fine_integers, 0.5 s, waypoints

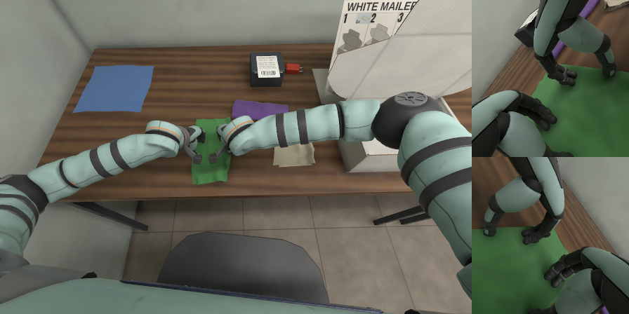R 463 80 15, 0 0 -100, 88 48 0, 40, tips 13 14 104, 18 66 105, 3 66 105. L 449 167 13, -1 0 -100, -98 20 1, 40, tips 13 -13 104, 18 -65 105, 4 -65 105. Base. Head 6 54. Camera 131 8 565, 47 6 -88, 10 -100 -1
46259,8009,1473,16087,26983,17,3987,1254,1356,10407,1812,6601,10513,305,6605,10522,44942,16717,1276,19769,-24331,-34,3959,1261,-1288,10434,1774,-6502,10520,353,-6512,10466,0,0,0,982,9487

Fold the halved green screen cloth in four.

46256,8018,990,16017,27100,-24,3965,1263,1392,10408,1809,6606,10510,309,6611,10518,44877,16807,1038,19825,-24395,17,3945,1273,-1282,10435,1777,-6535,10527,358,-6544,10482,-13,12,-2,1093,9453
